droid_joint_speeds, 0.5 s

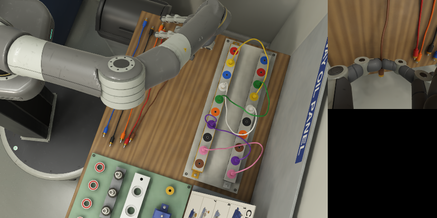R joints 21 73 57 91 143 -68 86, 580 208 36, -18 13 -97, -94 26 21, 0, tips 0 -13 158, 30 116 165, 0 7 161, -30 115 165. Torso joints 871. Base. Camera 543 -364 1408, -2 23 -97, 99 10 0

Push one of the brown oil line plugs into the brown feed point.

[-0.04, -0.27, 0.00, -0.16, 0.12, -0.56, -0.20, 1.00, 0.000, 0.008, -0.004, 0.000, -0.017, 0.011, 0.000, -0.011, -0.007, 0.000, -0.016, 0.010, 0.000, 0.000, 0.000, 0.000]
